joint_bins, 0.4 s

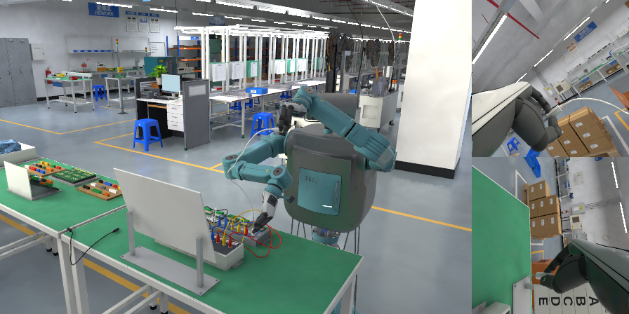R joints 86 18 -81 101 27 -90 35, 579 -57 196, 36 -45 -82, 84 54 7, 0, tips 15 37 124, 16 57 126, 7 45 63. L joints 119 9 -65 77 30 -97 68, 627 60 574, 63 4 -78, -74 -27 -61, 1, tips 19 -35 106, 19 -56 107, 6 -45 62. Torso joints 290. Base. Camera 1626 588 832, -79 -55 -28, -57 82 1

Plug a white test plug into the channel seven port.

127 180 138 196 139 127 125 1 128 128 128 128 128 128 128 128 128 135 145 142 158 175 96 151 0 128 128 128 128 128 128 128 128 128 129 128 128 128
